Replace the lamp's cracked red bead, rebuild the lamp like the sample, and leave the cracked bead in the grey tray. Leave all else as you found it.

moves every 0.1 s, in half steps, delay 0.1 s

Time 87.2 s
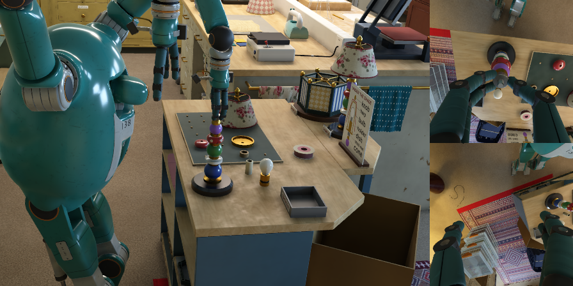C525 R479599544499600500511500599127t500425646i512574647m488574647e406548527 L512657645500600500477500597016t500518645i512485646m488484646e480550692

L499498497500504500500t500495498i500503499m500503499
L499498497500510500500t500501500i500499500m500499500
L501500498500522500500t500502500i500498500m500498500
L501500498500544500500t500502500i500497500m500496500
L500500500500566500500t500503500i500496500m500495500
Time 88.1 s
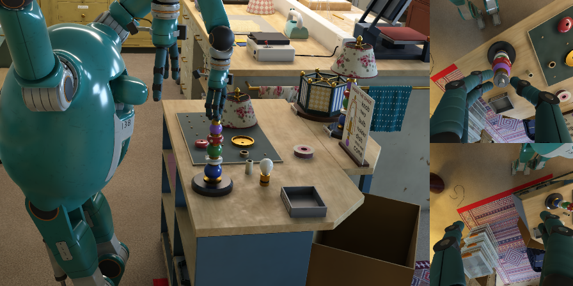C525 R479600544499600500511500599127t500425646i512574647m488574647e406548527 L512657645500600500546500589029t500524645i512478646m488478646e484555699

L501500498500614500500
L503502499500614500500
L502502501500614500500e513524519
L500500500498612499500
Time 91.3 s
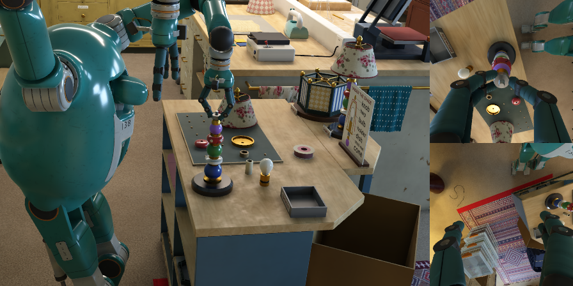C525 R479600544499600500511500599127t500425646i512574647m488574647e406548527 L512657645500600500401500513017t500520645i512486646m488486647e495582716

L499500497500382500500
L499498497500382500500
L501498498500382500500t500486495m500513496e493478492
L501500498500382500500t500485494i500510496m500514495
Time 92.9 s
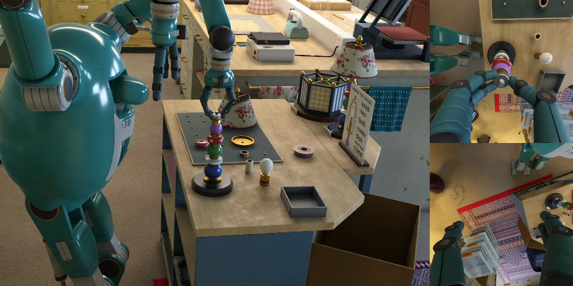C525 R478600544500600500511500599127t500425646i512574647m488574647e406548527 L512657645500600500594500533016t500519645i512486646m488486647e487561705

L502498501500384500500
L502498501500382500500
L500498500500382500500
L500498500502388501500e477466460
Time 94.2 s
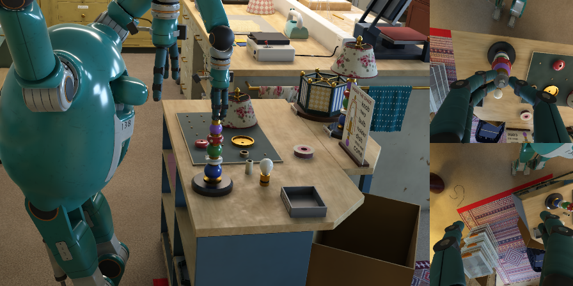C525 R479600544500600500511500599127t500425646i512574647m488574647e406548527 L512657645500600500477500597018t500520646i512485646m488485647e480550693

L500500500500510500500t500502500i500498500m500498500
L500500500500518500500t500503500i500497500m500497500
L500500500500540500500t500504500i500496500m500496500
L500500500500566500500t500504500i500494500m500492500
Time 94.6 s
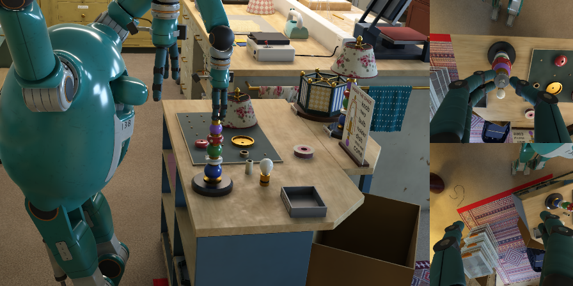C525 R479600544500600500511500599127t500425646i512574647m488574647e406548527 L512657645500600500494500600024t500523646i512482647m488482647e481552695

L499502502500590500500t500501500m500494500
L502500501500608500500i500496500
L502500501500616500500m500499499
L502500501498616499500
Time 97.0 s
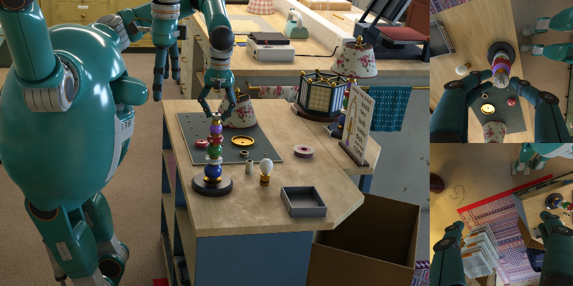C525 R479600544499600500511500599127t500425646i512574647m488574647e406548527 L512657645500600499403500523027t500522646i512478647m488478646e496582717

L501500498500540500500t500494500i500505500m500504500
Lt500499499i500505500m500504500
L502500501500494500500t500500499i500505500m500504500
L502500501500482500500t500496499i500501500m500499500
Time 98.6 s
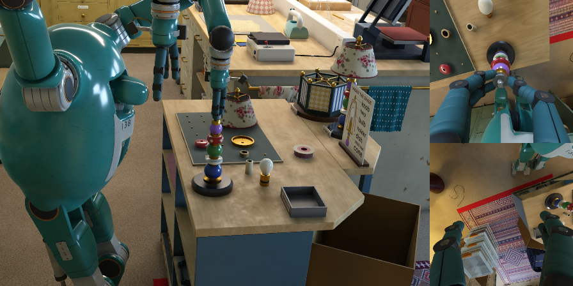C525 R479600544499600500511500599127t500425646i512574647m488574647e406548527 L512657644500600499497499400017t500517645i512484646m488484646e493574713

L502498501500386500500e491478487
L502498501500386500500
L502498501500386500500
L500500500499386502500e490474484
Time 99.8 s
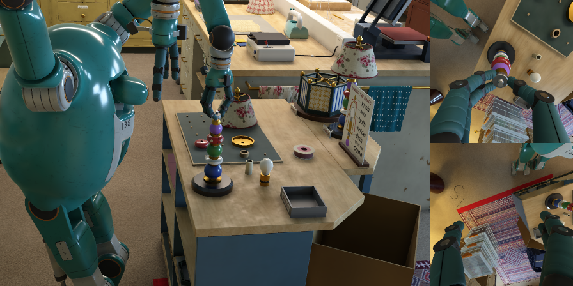C525 R479600544499600500511500599127t500425646i512574647m488574647e406548527 L512656645500600500579500562017t500517645i512484647m488484646e486560704

Li500515494
hold
Lt500486495i500511496m500510497
Lt500495499i500504499m500503499
Lt500501500i500499500m500499500
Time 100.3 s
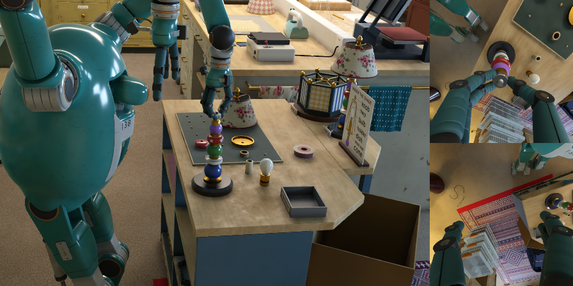C525 R479600544500600500511500599127t500425646i512574647m488574647e406548527 L512656645500600500578500563017t500518646i512484647m488483646e486559704

Lt500502500i500498500m500498500
Lt500503499i500497500m500497500
Lt500503500i500496500m500496500
Lt500509500i500490500m500491500
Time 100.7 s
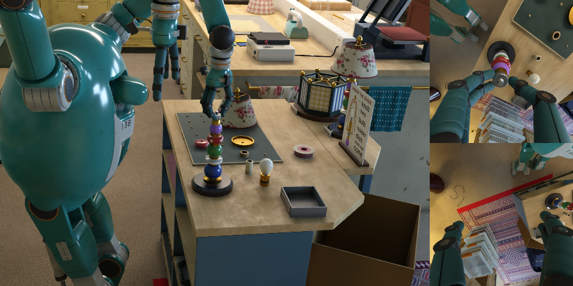C525 R479600544500600500511500599127t500425646i512574647m488574647e406548527 L512656645500600500578500563023t500521646i512481647m488481646e486559704

Lt500508500i500492500
hold
hold
L500502500t500503500i500497500m500496500
L498512499
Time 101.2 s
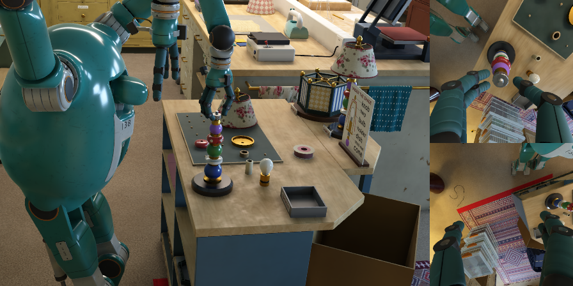C525 R479600544500600500511500599127t500425646i512574647m488574647e406548527 L512656645500600500578500563040t500529646i512472647m488473646e486559704

L498522499
L499532497
L499538497
L500536500
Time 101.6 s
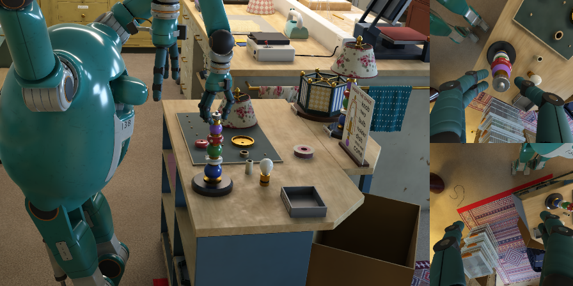C525 R478600544500600500511500599127t500425646i512574647m488574647e406548527 L512661645500600500578500563044t500531646i512470647m488470646e488561703

L500528500
L500516500
hold
hold
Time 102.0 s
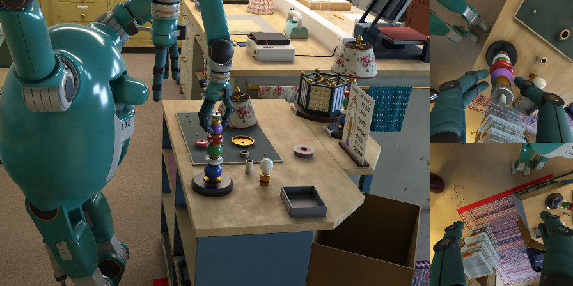C525 R479600544499600500511500599127t500425646i512574647m488574647e406548527 L512667644500600500578500563045t500531646i512470647m488469646e490564701

hold
Lt500494500i500506500m500505500
hold
Lt500494500i500506500m500505500
Lt500494500i500506500m500505500
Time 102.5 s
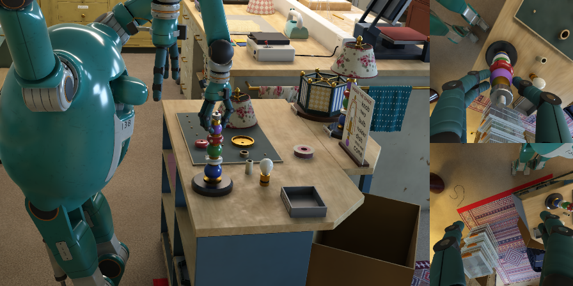C525 R479600544499600500511500599127t500425646i512574647m488574647e406548527 L512667645500600500578500563035t500527646i512475647m488474646e490564701

Lt500500499i500501499m500505500
Lt500500499i500501499m500505500
Lt500492498i500506498m500503499
Lt500485496i500509498m500505498
Li500509498m500506498
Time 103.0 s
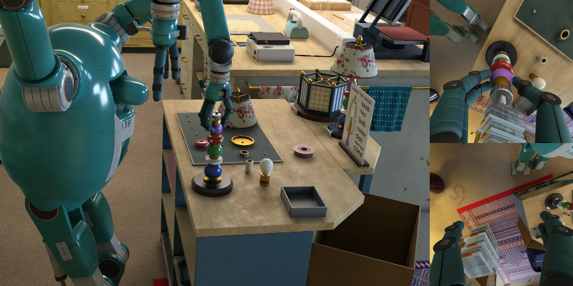C525 R479600544499600500511500599127t500425646i512574647m488574647e406548527 L512667644500600500578500563033t500526646i512476646m488476647e490564701

Li500509498m500507498
L498500499i500510498
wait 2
Lt500486496i500511497m500509498
L500496500t500484495i500512497m500510497
L500492500t500483494i500513496m500511497
L500488500
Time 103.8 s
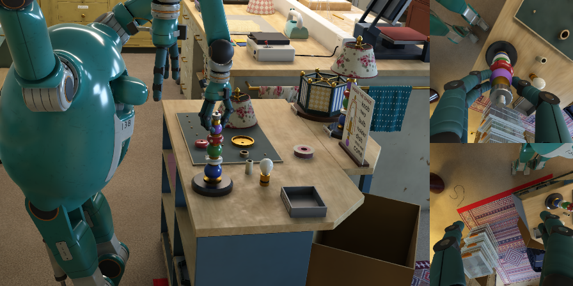C525 R479600544499600500511500599127t500425646i512574647m488574647e406548527 L512666645500600500578500563031t500524646i512477647m488477646e490563701

L500488500t500488496i500509497m500507498
L500488500
L500488500
L500490500i500510497
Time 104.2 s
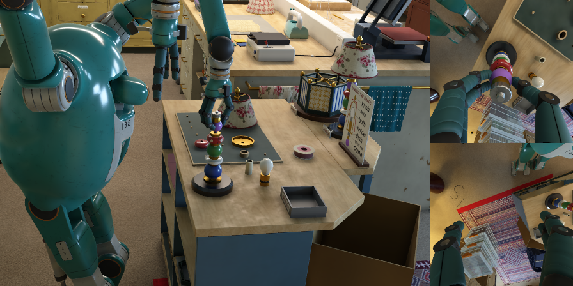C525 R479600544500600500511500599127t500425646i512574647m488574647e406548527 L512664645500600500578500563031t500524645i512476647m488476646e489563702

L500496500t500486496i500511497m500509497
Lt500485495i500513497m500510497
Lt500484495m500511497
hold
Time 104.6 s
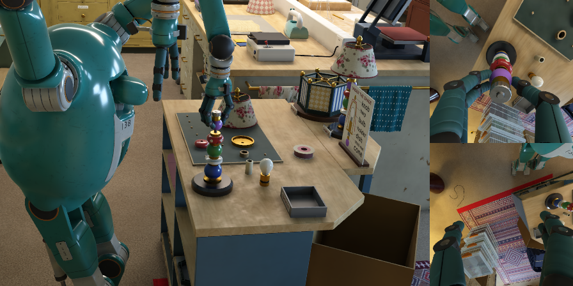C525 R479600544500600500511500599127t500425646i512574647m488574647e406548527 L512663645500600500578500563031t500524645i512476647m488476646e489562702

Li500513496
hold
L500502500
hold
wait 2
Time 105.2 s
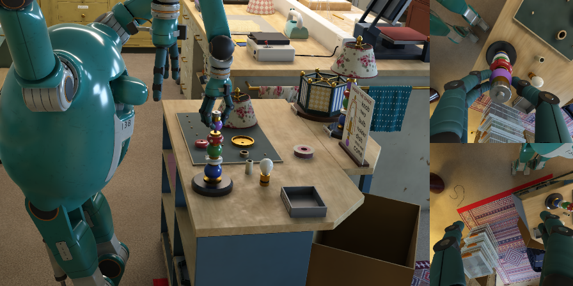C525 R479600544499600500511500599127t500425646i512574647m488574647e406548527 L512664645500600500578500563031t500524645i512476647m488476646e489562702

L498484499
L498466499
L500450500
L499444502
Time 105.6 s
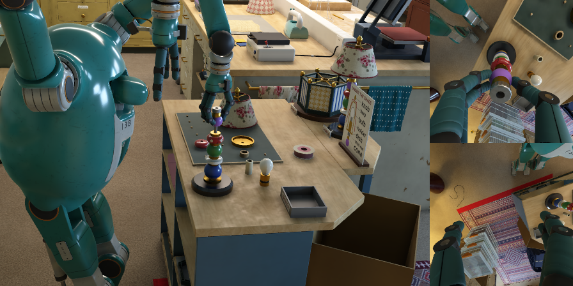C525 R479600544500600500511500599127t500425646i512574647m488574647e406548527 L512657645500600500578500563031t500524646i512477647m488476646e487560704

L500440500
L502442501e478478509
L508456506
L519474511
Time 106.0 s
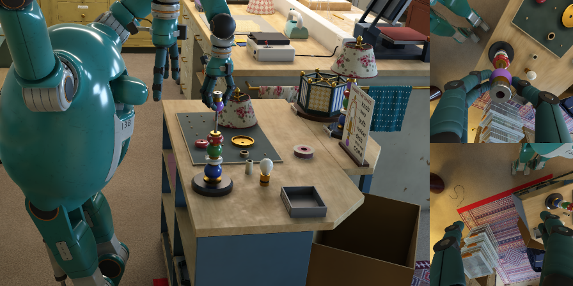C525 R478599544500600500511500599127t500425646i512574647m488574647e406548527 L512646645500600500578500563031t500524646i512477647m488476646e482556707

L537496524
L554512535
L568530543
L574546546
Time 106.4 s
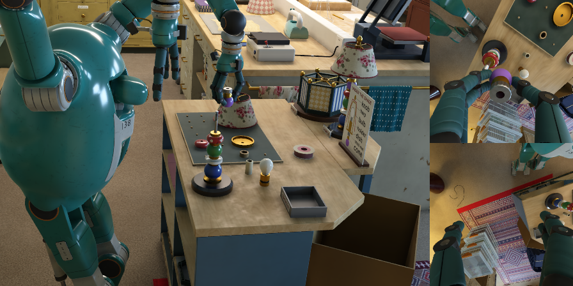C525 R479600544500600500511500599127t500425646i512574647m488574647e406548527 L521647651500600500578500563031t500524646i512477647m488476646e484558709

L572564545
L566574542
L563578541
L561580540
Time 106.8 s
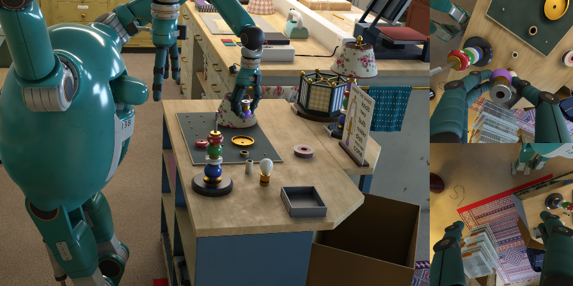C525 R479600544500600500511500599127t500425646i512574647m488574647e406548527 L537661660499600500578501563031t500524646i512477647m488476646e491569711

L561580540
L562580538
L562580538
L561580540
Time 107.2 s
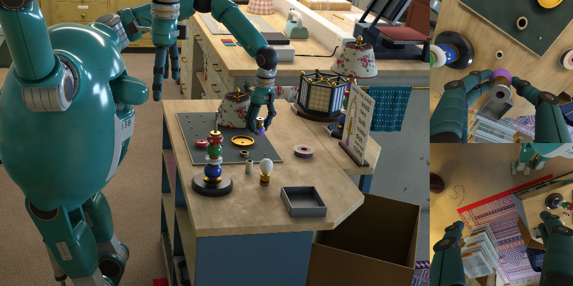C525 R479600544500600500511500599127t500425646i512574647m488574647e406548527 L550679668499600500578501563031t500524646i512477647m488476646e498583710

L561578540
L562578538
L556578535
L549576532
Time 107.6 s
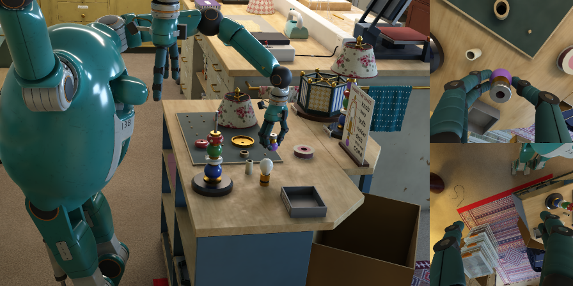C525 R479599544500600500511500599127t500425646i512574647m488574647e406548527 L564696677499600499578501563031t500524646i512477647m488476646e503601707

L534568521
L519560511
L507548503
L502534501
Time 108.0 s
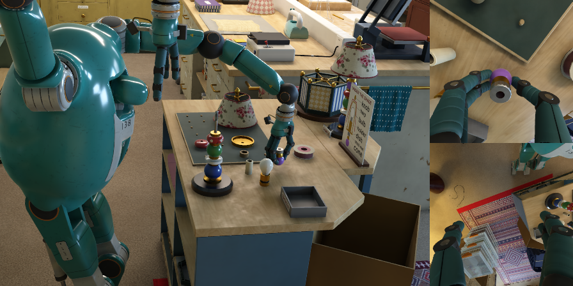C525 R479600544500600500511500599127t500425646i512574647m488574647e406548527 L570711681499600499578501563031t500524646i512477647m488476646e505618701

L500516500
L500504500
hold
hold
L502502501
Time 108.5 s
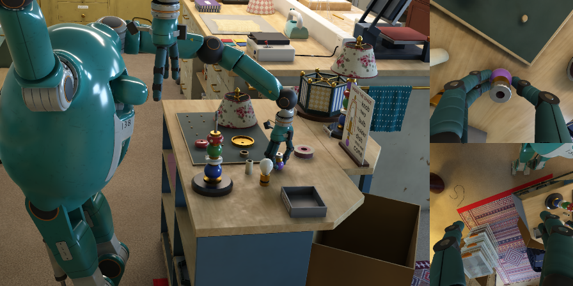C525 R479600544500600500511500599127t500425646i512574647m488574647e406548527 L570714681500600499578501563031t500524646i512477647m488476646e505622699

L502504501
L503508499
L503506499
L500508500
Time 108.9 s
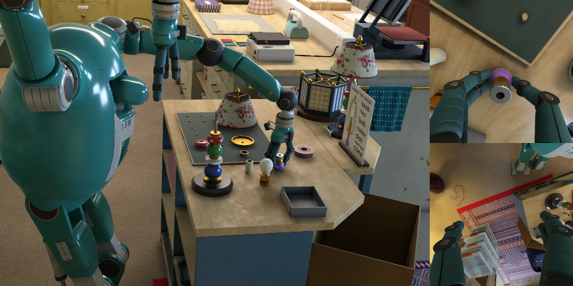C525 R479600544500600500511500599127t500425646i512574647m488574647e406548527 L570715681500600499578501563031t500524646i512477647m488476646e505624698

L500500500
hold
L500500500
hold
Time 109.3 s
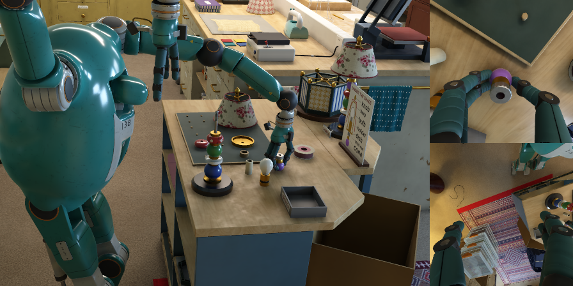C525 R479600544499600500511500599127t500425646i512574647m488574647e406548527 L570715681500600499578501563031t500524646i512477647m488476646e505624698

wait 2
Lt500492498i500507499m500506499
Lt500501500i500501500m500501500
Lt500501500i500499500m500499500
Lt500502500i500497500m500497500
Lt500503500i500496500m500496500
Lt500505500i500494500m500494500
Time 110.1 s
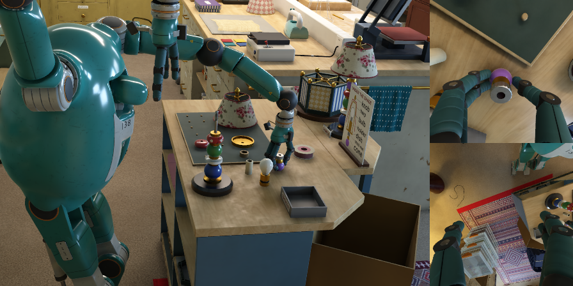C525 R479600544500600500511500599127t500425646i512574647m488574647e406548527 L570715681500600499578501563036t500527646i512474647m488474647e505624698

Li500496500m500497500
hold
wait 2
L500492500502504501500t500507500i500493500m500492500
L500476500502512501500t500509500i500491500m500491500
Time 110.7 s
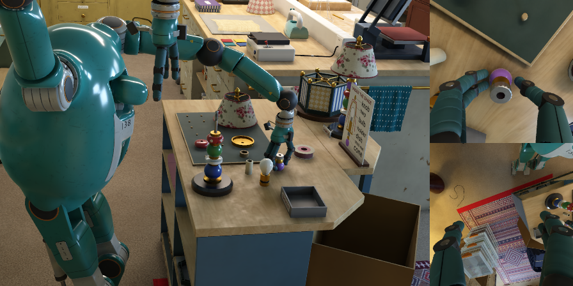C525 R479600544500600500511500599127t500425646i512574647m488574647e406548527 L570715681500600499578501563045t500532646i512470647m488470647e505624698

L500454500500524500500m500492500
L498434499500536500500
L490422493500546500500
L475418484499552502500
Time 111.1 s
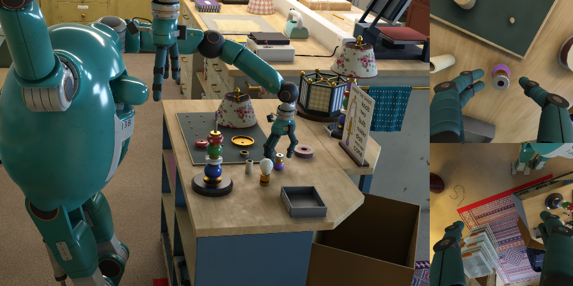C525 R479599544500600500511500599127t500425646i512574647m488574647e406548527 L570704681500600500589500545062t500540646i512461647m488462647e505612703

L456416471499558502500
L437412459500564500500
L426410452500568500500
L422410450499570502500
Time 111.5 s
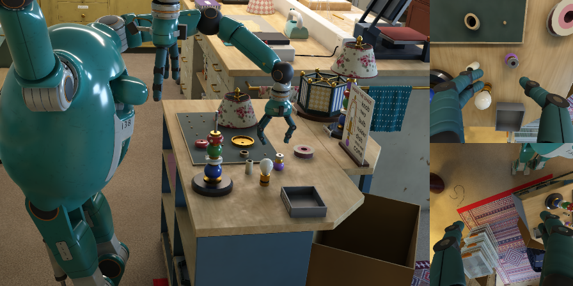C525 R479600544499600500511500599127t500425646i512574647m488574647e406548527 L561688675500600500600500507062t500540646i512461647m488461647e502598710

L422410450501570503500
L422408450501570503500e471434515
L421408447499572502500e471440511
L421410447499572502500e474450508
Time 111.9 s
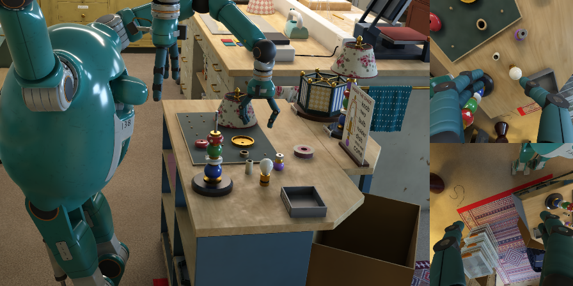C525 R479600544499600500511500599127t500425646i512574647m488574647e406548527 L544668665501600500590500456062t500540646i512461647m488461647e496582716

L416418447501572503500e477456502
L409434444501572503500e482462496
L410450442499568502500
L416476447499560502500
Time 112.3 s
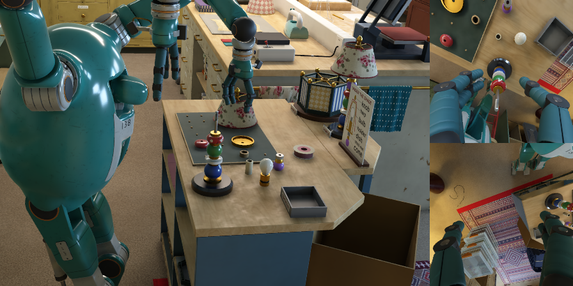C525 R479599544500600500511500599127t500425646i512574647m488574647e406548527 L526650653501600500553500415062t500540646i512461647m488461647e490572716

L439494460499546502500
L466512478499532502500
L487520490499518502500
L497512496500508500500
